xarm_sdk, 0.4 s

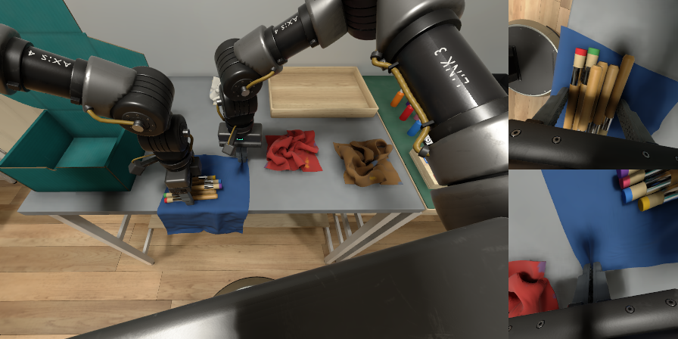R 510 -77 14, 0 0 -100, 27 96 0, 3. L 442 80 15, 1 0 -100, 99 -15 1, 74. Base. Head -14 55. Camera 120 -17 514, 56 -14 -82, -24 -97 0
right.set_servo_cartesian([510.3, -77.2, 13.5, 179.8, -0.1, 164.4])
right.set_gripper_position(20)
left.set_servo_cartesian([441.7, 80.1, 15.5, 179.7, -0.2, 81.6])
left.set_gripper_position(570)
base.move(0.0, 0.0, 0.0)
head.move(-14.0, 55.1)

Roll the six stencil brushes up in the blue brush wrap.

right.set_servo_cartesian([510.8, -75.5, 11.4, 179.8, -0.1, 164.3])
right.set_gripper_position(39)
left.set_servo_cartesian([442.9, 79.9, 15.3, 179.8, -0.2, 81.6])
left.set_gripper_position(569)
